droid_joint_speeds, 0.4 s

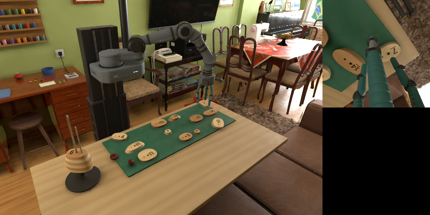R joints -66 10 67 77 -10 42 133, 368 510 859, -2 0 -100, -100 -1 2, 76. Torso joints 865. Base. Camera 1220 -476 1526, -70 51 -49, 59 81 -1

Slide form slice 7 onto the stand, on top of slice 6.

[0.00, 0.00, 0.00, 0.00, 0.00, 0.00, 0.00, 0.41, 0.000, 0.000, 0.098, -0.004]
